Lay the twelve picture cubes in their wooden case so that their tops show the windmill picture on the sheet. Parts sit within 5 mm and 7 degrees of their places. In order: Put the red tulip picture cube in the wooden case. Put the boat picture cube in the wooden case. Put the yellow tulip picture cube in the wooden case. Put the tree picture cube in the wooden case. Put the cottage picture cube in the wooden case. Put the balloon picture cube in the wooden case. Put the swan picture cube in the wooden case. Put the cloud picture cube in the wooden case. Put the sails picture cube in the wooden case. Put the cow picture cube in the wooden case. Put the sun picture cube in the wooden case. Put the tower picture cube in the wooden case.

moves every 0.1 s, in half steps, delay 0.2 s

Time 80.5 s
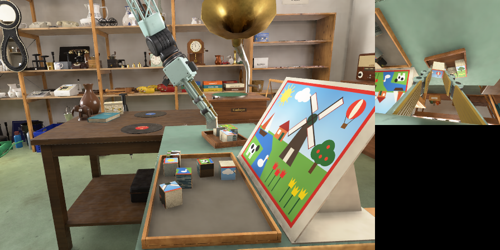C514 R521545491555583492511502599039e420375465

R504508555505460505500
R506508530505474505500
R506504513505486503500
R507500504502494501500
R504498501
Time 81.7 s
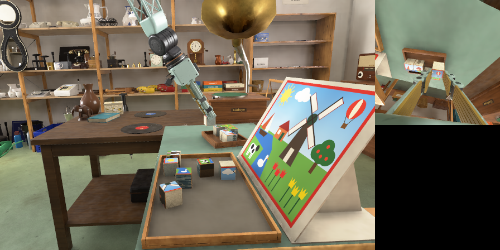C514 R521547504551585512478500598039e422376463

R500514500
R500520500
R504522499
R505526497
R503526497
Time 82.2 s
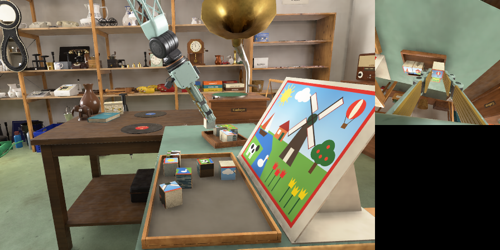C514 R522551504550586511479500598039e424379464

R502528499
R499524502
R497520503
R497516503
R499510502
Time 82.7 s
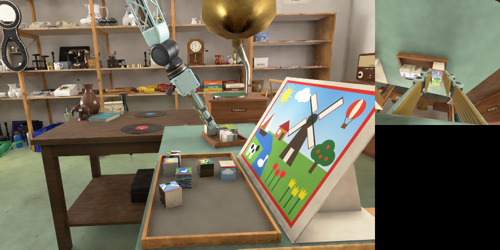C514 R522558504550586511479500598039e428383465

R500504500
hold
hold
R500500500500500500515
hold
hold
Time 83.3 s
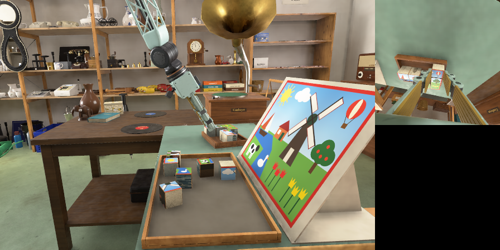C514 R522559504550586511479500598039e428384466

hold
hold
hold
R500498500
R500484500
R499468496502506501500
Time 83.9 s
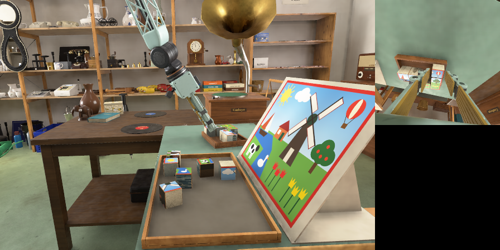C514 R522559504550586511479500598054e428384466

R496464485513528503500
R492474471524550504500
R489480459528562505500
R485482450529566507500
R486484446527568507500
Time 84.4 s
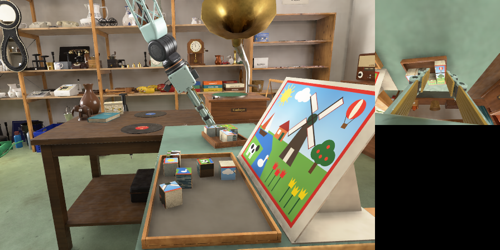C514 R520552499551585508510484598054e424378463

R485486442527568507500
R482490441527568507500
R484494438524568506500
R483494436524570506500
R483496436524570504500
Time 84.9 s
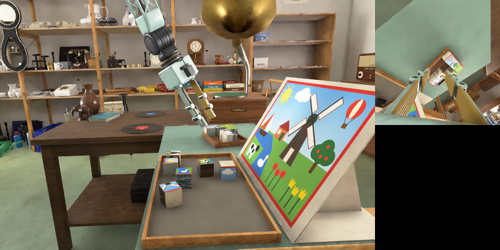C514 R517548484549587500566464566054e422372457

R482496434522570505500
R482498434522570505500
R482498434521570503500
R483498436521568503500
R485498436521570503500
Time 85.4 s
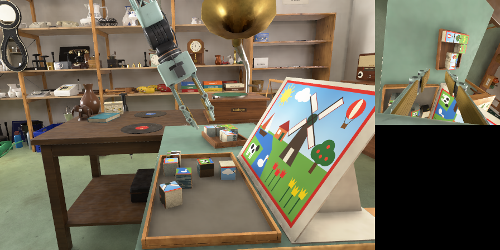C514 R512546466543590490590457503054e421368450

R484498434521570501500
R485502436519570501500
R485502436519570501500
R487502435519570501500
R485500436519572501500
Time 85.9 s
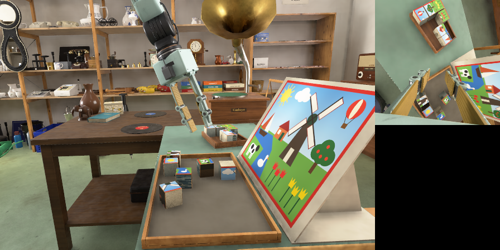C514 R508546449534593484571464439054e422366441

R487502437516570500500
R487502437516570500500
R485502438516570500500
R487502437516572500500
R487506437516572500500
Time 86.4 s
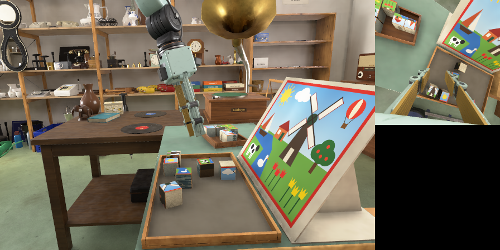C514 R504546432524596482516478404054e425365431

R487506437516570500500
R486506440515570500500
R486506442515570502500
R489508443515572502500
R488510441515572502500
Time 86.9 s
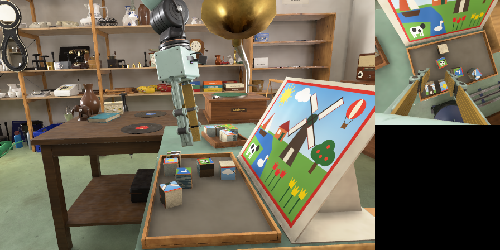C514 R501548416513598485451493413054e427365418

R489510445513570501500
R490510447513570503500
R489512449513572503500
R489514451513570503500
R492514461511558503500
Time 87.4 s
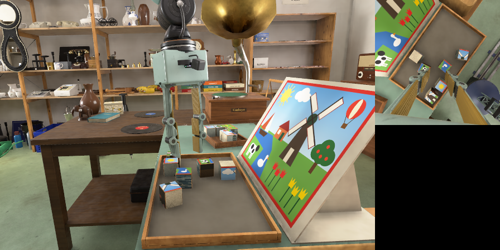C514 R498550401504600493407501463054e431367405

R495512472509546504500
R495508483507530502500
R497504490502516501500
R499502496500508500500
hold
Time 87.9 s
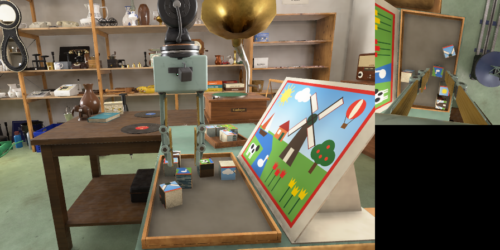C514 R497553394500600500400500501054e433369396

R500500500
hold
hold
R500508500
R500516500
R502520499
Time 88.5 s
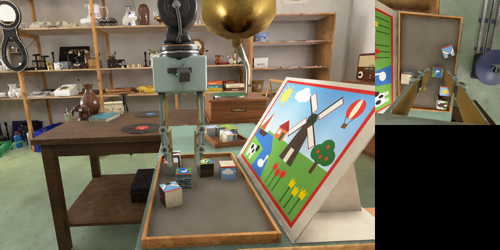C514 R497553394500600500400500502054e433370396

R500516500
R500514500
R500514500
R500510500
hold
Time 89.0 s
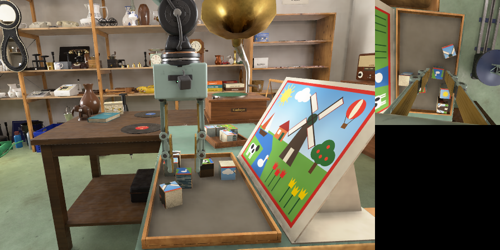C514 R497558394500600500400500502054e436372396

R500500500
hold
hold
R500500500500500500460
R500500500500500500460
R500500500500500500460
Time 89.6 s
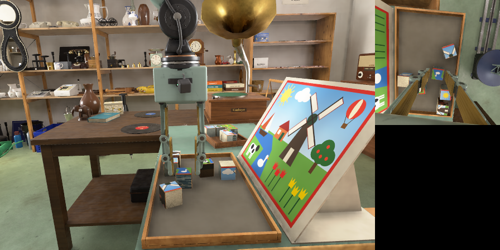C514 R497559394500600500400500502054e436373396

R500500500500500500460
R500500500500500500490
R500500500500500500490
R500486500500500500490
R500462500
R505438511500490500500
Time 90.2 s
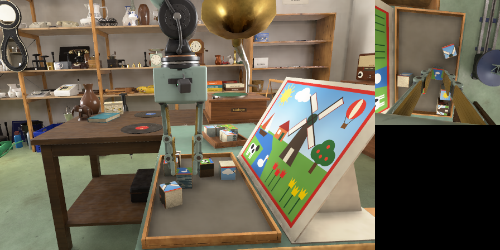C514 R497559394500600500400500502039e435372396

R516424531500472500500
R532428558499456502500
R544444581499448502500
R555464599501442502500
R559474604500442500500
